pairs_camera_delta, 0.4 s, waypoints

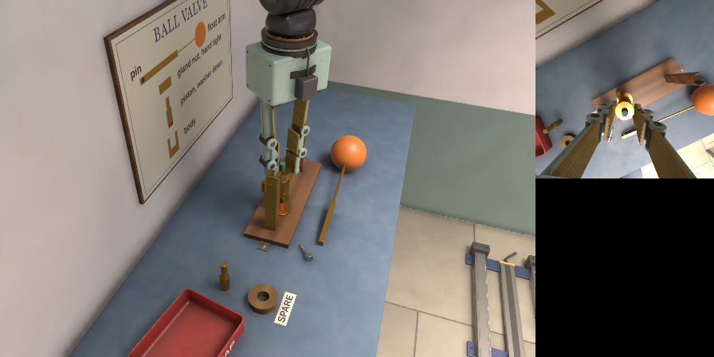R 28 -28 858, -2 78 63, 81 -35 46, 37. Camera 645, 2 -78 -63

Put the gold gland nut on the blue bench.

position x=+2 y=-42 z=-28 rotation rx=-0.8 ry=+15.1 rz=+11.9 grip=-9
